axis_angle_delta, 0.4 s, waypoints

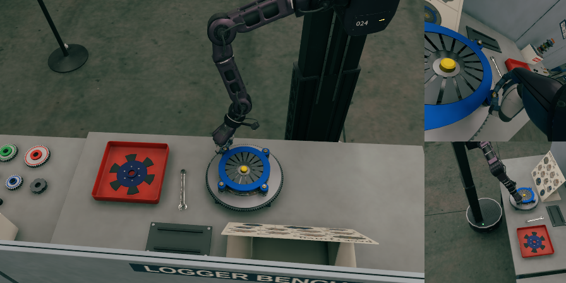R 241 -505 946, 0 0 -100, 49 -87 0, 4, tips 11 28 91, 16 50 92, 6 38 52, -8 36 47, -19 35 43. Base. Camera 1072 -592 2170, -58 3 -81, 16 98 -7

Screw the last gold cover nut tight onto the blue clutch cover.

position: -0.2 -0.1 -0.1; gripper: 1.3; thumb: 0.2 -0.6 0.0; index: -0.2 0.8 0.0; middle: 0.0 -0.2 0.7; ring: 0.0 -0.1 0.5; little: 0.0 -0.2 0.4
base: 0.0 0.0 0.0
